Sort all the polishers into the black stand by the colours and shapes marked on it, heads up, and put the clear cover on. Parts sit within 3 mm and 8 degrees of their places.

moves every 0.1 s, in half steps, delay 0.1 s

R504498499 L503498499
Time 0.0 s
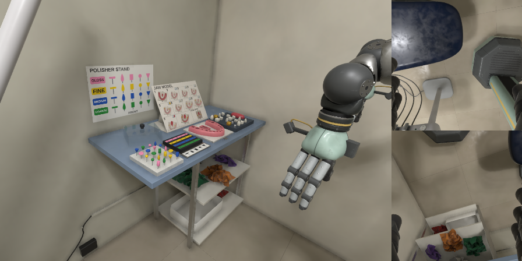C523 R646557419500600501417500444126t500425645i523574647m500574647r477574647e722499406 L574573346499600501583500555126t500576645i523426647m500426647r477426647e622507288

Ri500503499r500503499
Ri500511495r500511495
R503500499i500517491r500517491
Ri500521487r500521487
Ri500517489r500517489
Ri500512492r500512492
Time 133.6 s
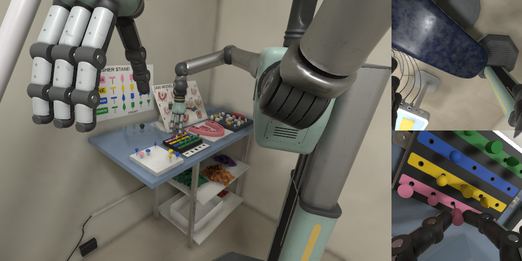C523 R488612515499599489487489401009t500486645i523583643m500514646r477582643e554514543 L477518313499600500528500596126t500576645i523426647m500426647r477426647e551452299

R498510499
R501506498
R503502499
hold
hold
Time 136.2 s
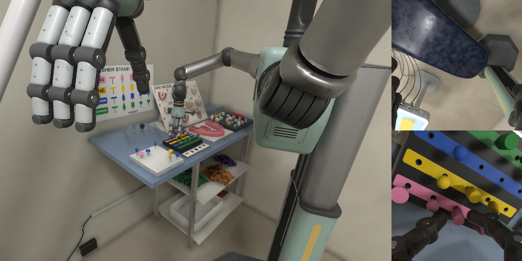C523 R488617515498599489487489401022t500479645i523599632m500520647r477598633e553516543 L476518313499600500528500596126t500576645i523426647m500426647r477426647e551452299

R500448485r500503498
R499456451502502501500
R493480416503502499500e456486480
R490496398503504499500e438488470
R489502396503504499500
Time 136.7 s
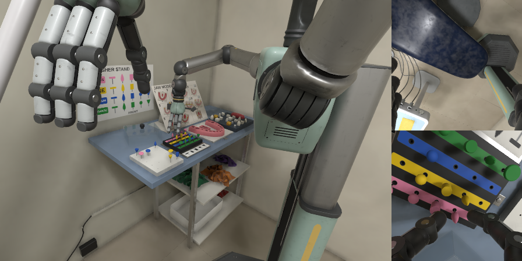C523 R487609505498600490486490401023t500479645i523602629m500520647r477603629e550513541 L477518313499600500528500596126t500576645i523426647m500426647r477426647e551452299

R492506394503504499500
R492506394502504501500
R492504401502504501500
R494504408502504501500e437500453
R496504427e449498456
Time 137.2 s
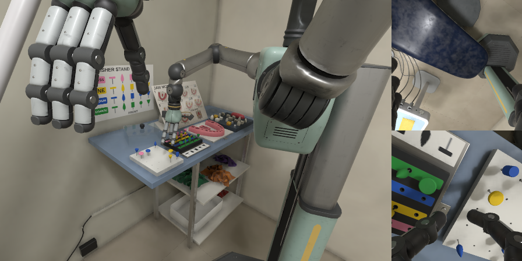C523 R484610477499600493482493402023t500479645i523602629m500520647r477603629e532513531 L476518312499600500528500596126t500576645i523426647m500426647r477426647e551452299

R497502449500502500500
R500500475
R502500494
hold
hold
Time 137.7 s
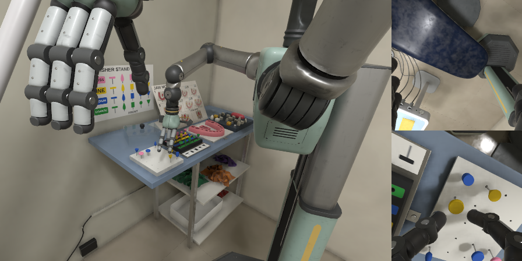C523 R483611465498600494480494402023t500479645i523602629m500520647r477603629e524513524 L476518312499600500528500596126t500576645i523426647m500426647r477426647e551452299

Rt500498500m500501500
Rt500496500m500504500
Rt500496500
hold
hold
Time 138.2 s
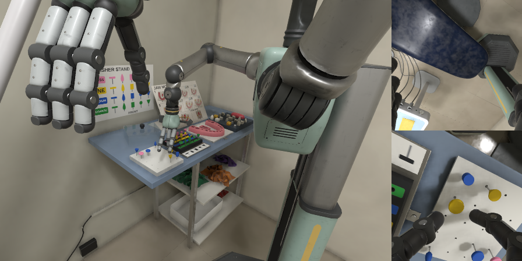C523 R483611466498600494481493402030t500475645i523602629m500523647r477603629e524513524 L476518312499600500528500596126t500576645i523426647m500426647r477426647e551452299

hold
R504502501
R502516501
R502530501
R502532501
R502524501
R502512501
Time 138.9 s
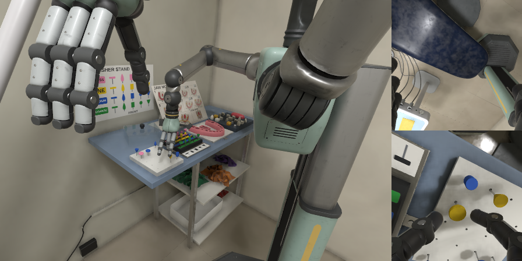C523 R483616466499600494480493402031t500475645i523602629m500523647r477603629e524516524 L476518312499600500528500596126t500576645i523426647m500426647r477426647e551452299

hold
hold
hold
Rt500502500m500498500
Rt500505500m500494500
hold
